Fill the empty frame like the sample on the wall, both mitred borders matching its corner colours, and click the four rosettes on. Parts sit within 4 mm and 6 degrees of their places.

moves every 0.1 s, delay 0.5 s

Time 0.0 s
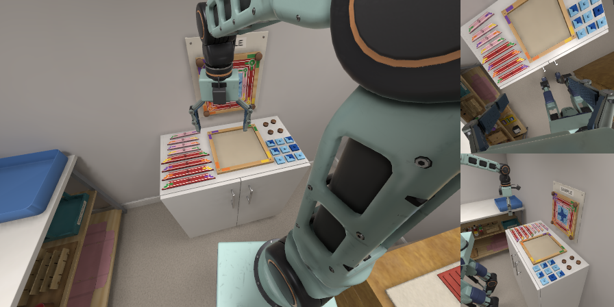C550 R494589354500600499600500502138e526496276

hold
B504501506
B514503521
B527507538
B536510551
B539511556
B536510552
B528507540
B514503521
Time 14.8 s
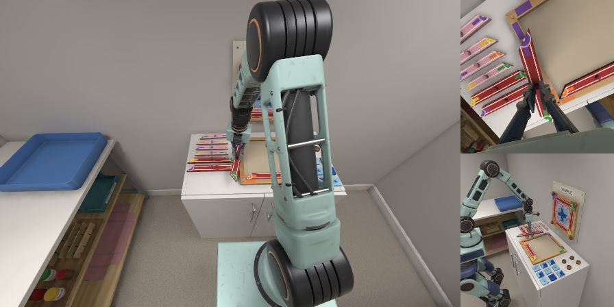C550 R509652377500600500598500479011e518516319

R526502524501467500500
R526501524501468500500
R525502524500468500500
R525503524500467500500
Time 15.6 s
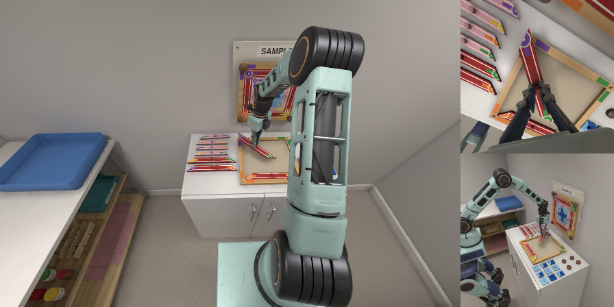C550 R533652399499600500565501576011e540527330

R511507511500483500500
R507506506501491500500
R502503502501496500500
R500500501
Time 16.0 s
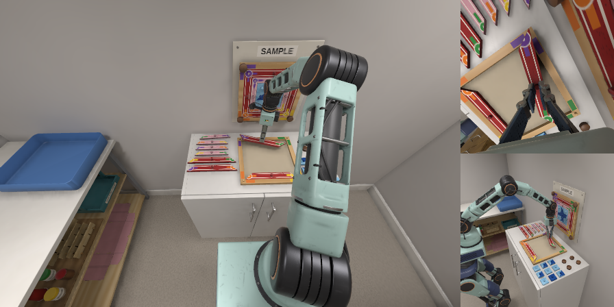C550 R543654408499600499527501596011e550536335

hold
hold
R500500500
R500500500500499500500
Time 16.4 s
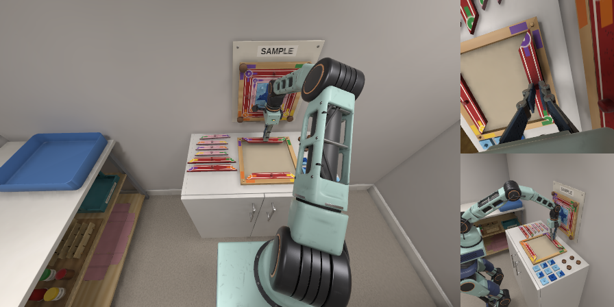C550 R549657413499600499499501600011e555543338

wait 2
R499504500500500498500
R498507500500500497500
R498507500500500497500
R500505500
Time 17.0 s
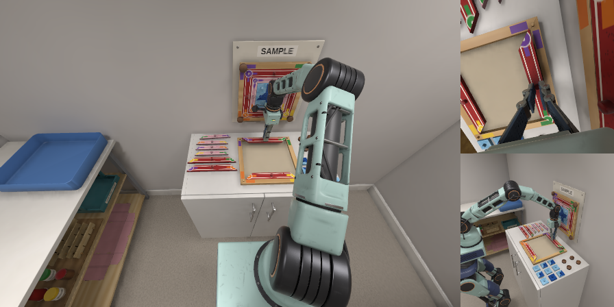C550 R549657414499600499498501600011e555543338

R500504500
R500504500
R500504500
R500504500
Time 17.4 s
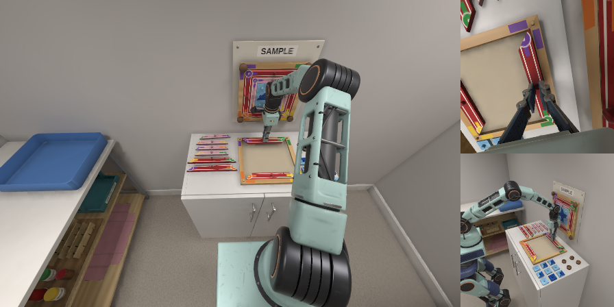C550 R548659414501600499498501600011e553543339

R500504501
R500504502
R500503501
R499503501
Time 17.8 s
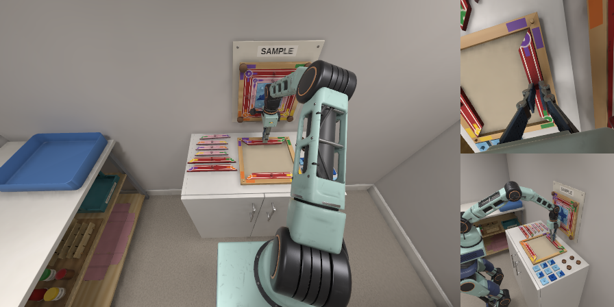C550 R548661414503600499498501600011e552544340

hold
hold
hold
hold
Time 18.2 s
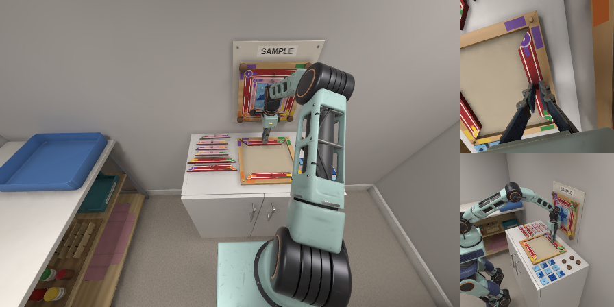C550 R548662414503600499498501600011e552546341

hold
R500503500499499500510
R500500500
R500491500
R497480499501500500507
R487481492
R475487485
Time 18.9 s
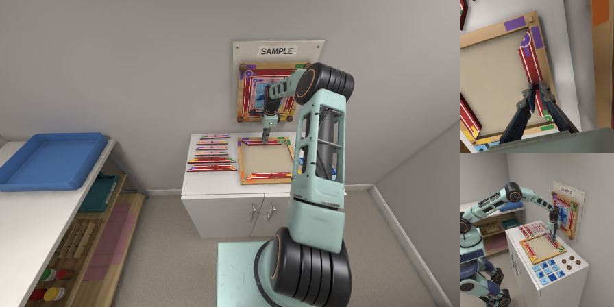C550 R548662414503600499498501600012e552546341

R462491478499500501500
R454493472
R451495470
R450497470500500501500
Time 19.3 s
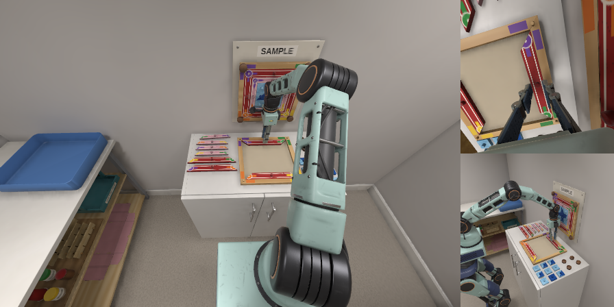C550 R547657414503600499497501600028e552543339

R450498470
R451499471
R451501471
R451502470500500501500
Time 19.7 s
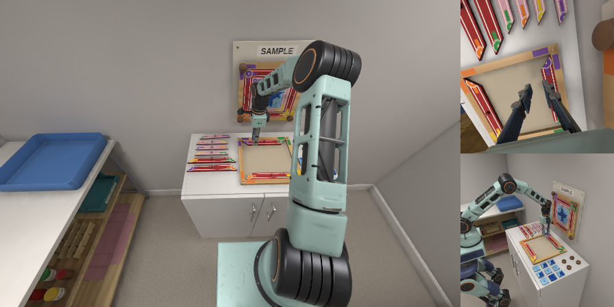C550 R530654403502600499497501600028e546534335

R451503470
R452504471499500501500
R458507475499500501500
R467509480
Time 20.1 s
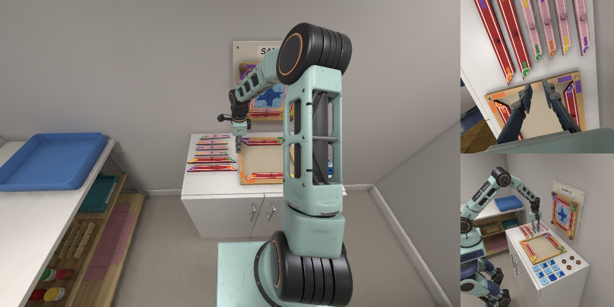C550 R508653390501600500497500600028e535526330

R479508487500500501500
R488506492
R495503497
hold
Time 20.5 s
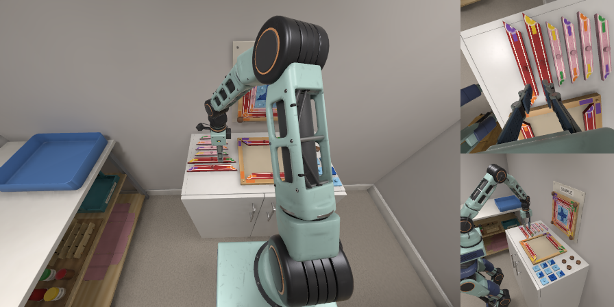C550 R486655377501600500498500600028e524523327

R500500500
hold
hold
hold
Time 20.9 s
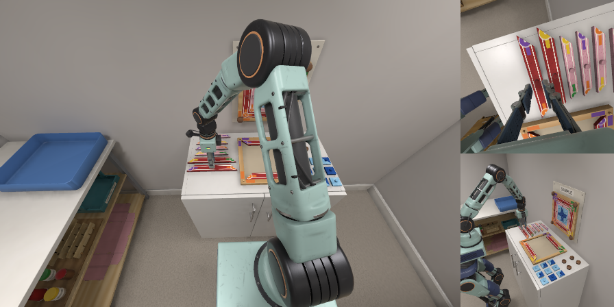C550 R478658372500600500498500600028e517524326

hold
R500507500
R499514501
R499515501499501500500
R499512500
R500508500
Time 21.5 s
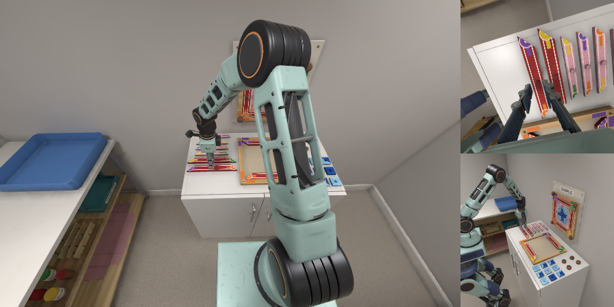C550 R478658372500600500498500600028e517524326

R500504500501500500472
hold
hold
hold
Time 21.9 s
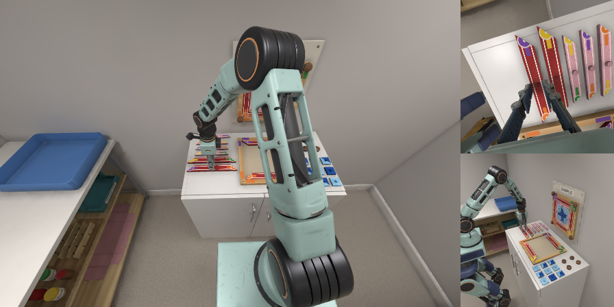C550 R478662372500600499498501600028e516527329

hold
R500500500
R500498500
R500488500
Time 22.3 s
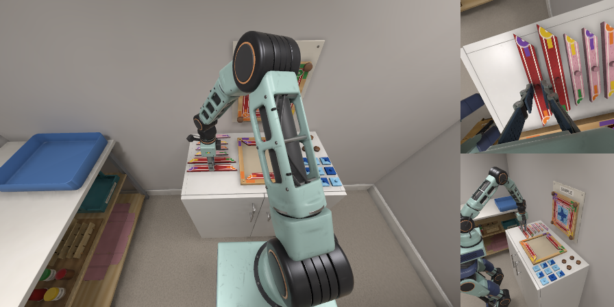C550 R478665372500600499498501600022e515528329

R501477500500501500500
R508476502500506500500
R516482505499512500500
R524489508499521500500
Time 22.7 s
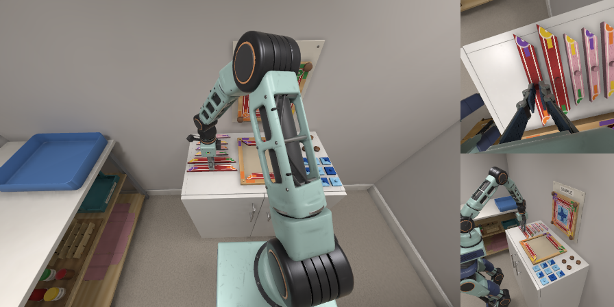C550 R478665372500600499498501600012e515528329

R529493510500529500500
R531496509500531500500
R531497510500531500500
R531499510500531499500
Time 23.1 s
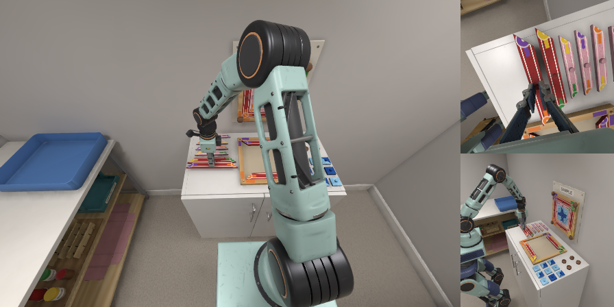C550 R478658373500600500500500600012e517523326

R531500510500532499500
R530500510500532499500
R531501510500531500500
R531502510500531500500
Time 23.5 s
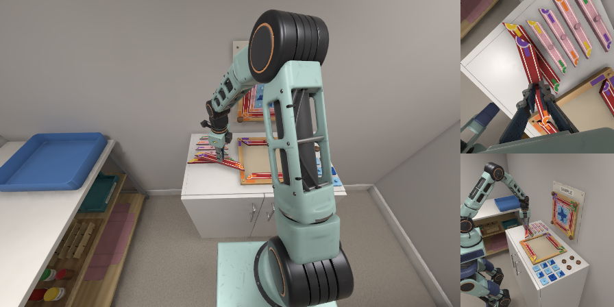C550 R489654376499600499535501594012e521520324

R531503510500531500500
R527505508500528499500
R521507507500524499500
R513506505500516500500
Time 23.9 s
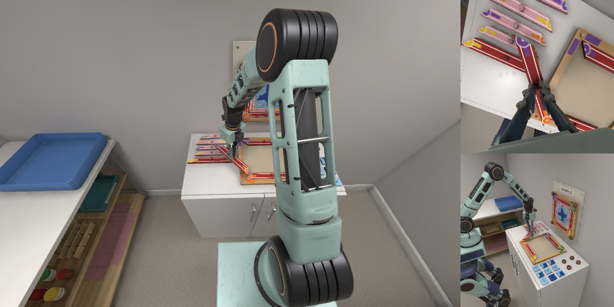C550 R505653381500600499579500561012e524520323

R507506502500509500500
R504503501
hold
hold
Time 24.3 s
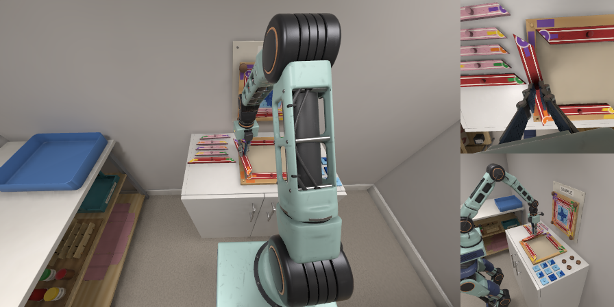C550 R518655385500600499598500519012e526521325

R500500500500500500500
hold
hold
hold
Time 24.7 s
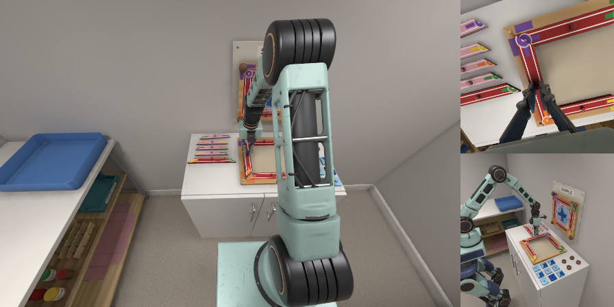C550 R522657386500600499600500502011e526523327

R500503499499501501500
R500506499
R500506500
R500505500500501500500
R500504500
R500504500
R500504500
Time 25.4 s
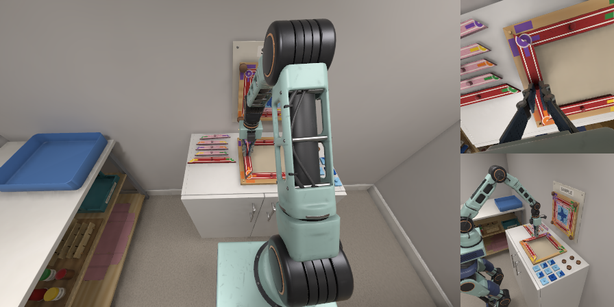C550 R522657386500600499600500502012e526523327

R500504500
R499504500
R499504500
R499503500
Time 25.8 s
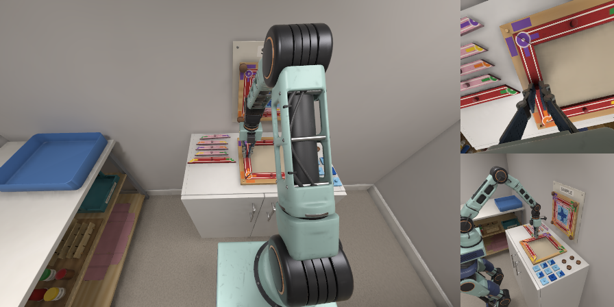C550 R522660386499600498600501501012e527525329

R500502500
R500502500
hold
hold
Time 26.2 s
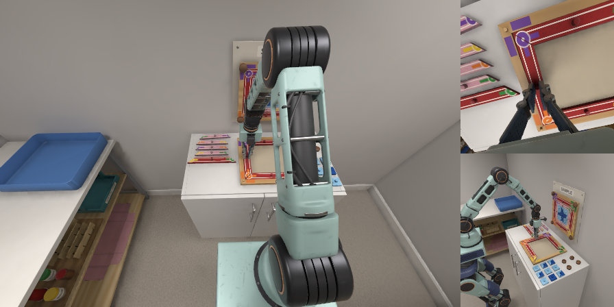C550 R522662386499600498600501501012e526526329

hold
hold
R500502500500500500510
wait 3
R499494500
R499484500
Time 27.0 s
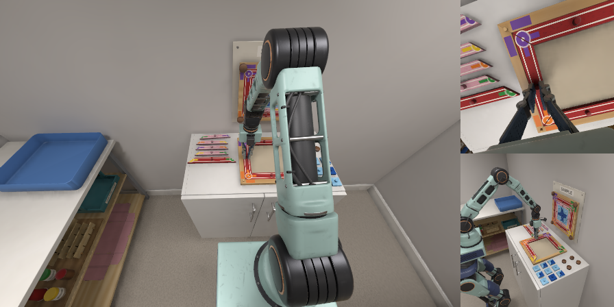C550 R522662386499600498600501501011e526526330

R492480499500500500507
R478484499
R461490499
R449494500
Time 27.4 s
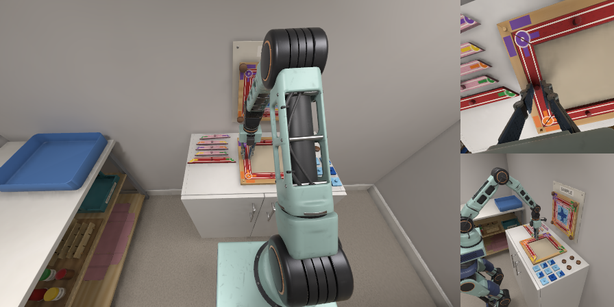C550 R522663386499600498600501501021e526526330

R442497499500499500500
R440500499
R445503499
R454507499501500500500
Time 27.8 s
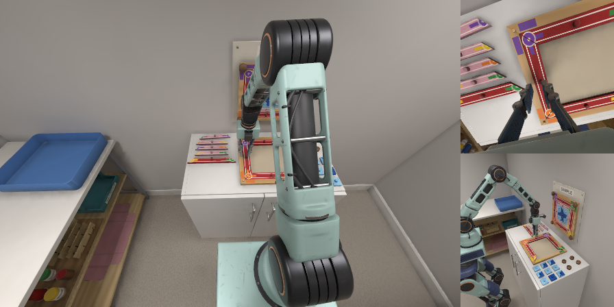C550 R517656386499600498600501501028e524523326

R466509499
R479508499
R490505500
hold
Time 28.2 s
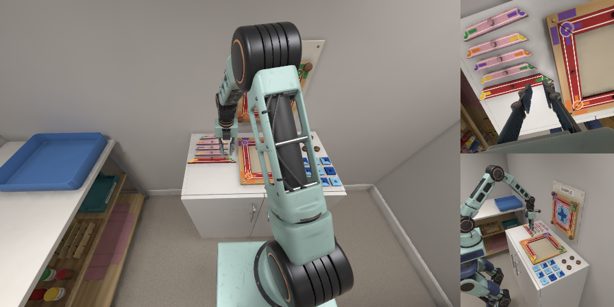C550 R496654386500600498600500502029e512524325

hold
hold
hold
hold
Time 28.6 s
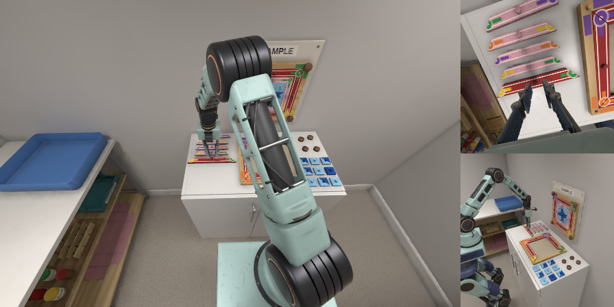C550 R477658385501600499600499502029e503529326

hold
hold
R500506500
R499513500
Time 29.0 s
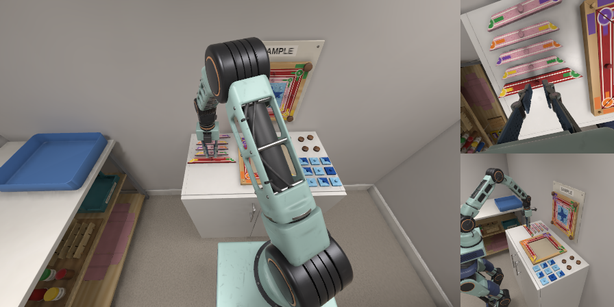C550 R477658385500600499600500502029e502529326

R499515500500499500500
R500513499
R500508500
R500505500500500500472
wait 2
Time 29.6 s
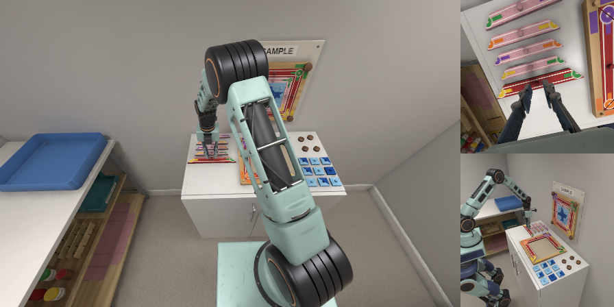C550 R477660385500600499600500502029e502531327

hold
hold
hold
R500497500
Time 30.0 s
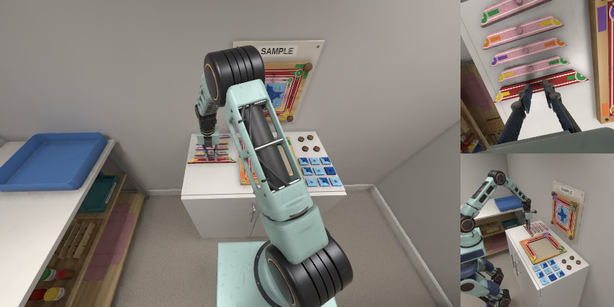C550 R476665385500600499600500503029e501533329

R500487500
R502477500
R514476500500496500500
R528481501500490500500
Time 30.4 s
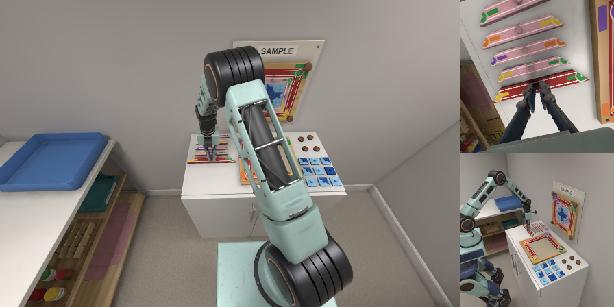C550 R476665385500600499600500503012e501533329

R542486502500483500500
R551490502500478500500
R554494501499476500500
R554496501499476500500
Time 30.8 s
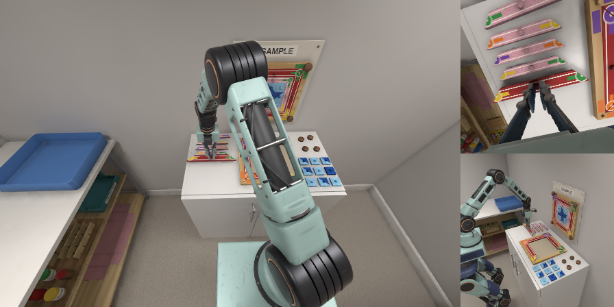C550 R477659385500600499600500503012e503530326

R553497501500477500500
R554497501500476499500
R554498502500476499500
R554500502500476500500
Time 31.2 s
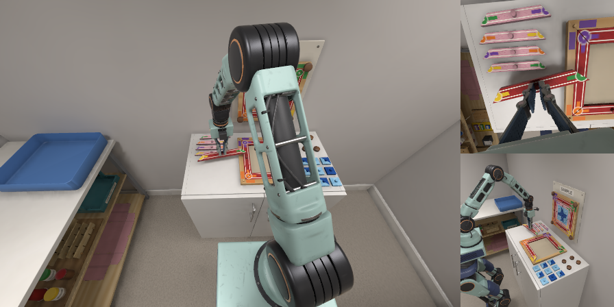C550 R494653386500600500596500526012e515523325

R554501501500476500500
R554501501500476500500
R554502502500475499500
R554503502500475499500
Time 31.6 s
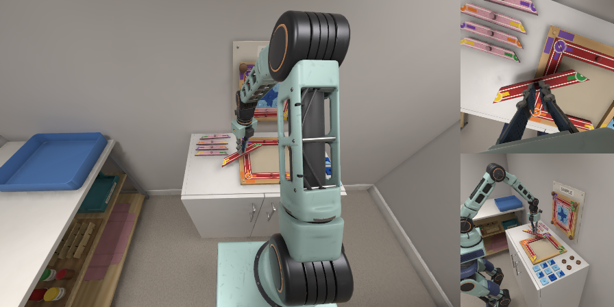C550 R517651386500600499580501559012e530520325

R553504501500476500500
R552505501500477500500
R546507501500479500500
R536509501500482500500
